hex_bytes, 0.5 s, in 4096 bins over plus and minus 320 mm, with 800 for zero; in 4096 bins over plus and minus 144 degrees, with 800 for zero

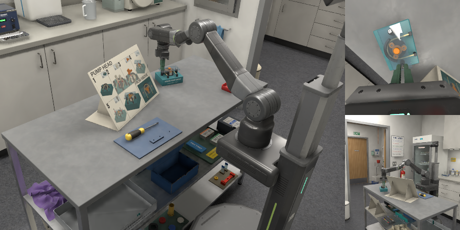R -12 807 1747, 0 100 0, 25 0 -97, 8. Base. Camera 901, 3 54 84, 100 -6 0

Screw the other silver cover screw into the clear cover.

7FF7FF802804800B8EFFF800800800
